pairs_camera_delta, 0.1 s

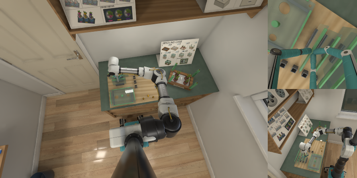R -162 -105 1121, 0 36 93, -17 -92 36, 3, tips 0 -8 195, 5 6 194, -5 6 195. Base. Camera 1159, 0 -36 -93

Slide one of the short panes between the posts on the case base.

position x=+4 y=-15 z=-39 grip=-1 thumb thumb_x=+0 thumb_y=+15 thumb_z=-6 index index_x=-9 index_y=-11 index_z=-5 middle middle_x=+9 middle_y=-11 middle_z=-5 | base forward=+0 left=+0 turn_left=+0.0
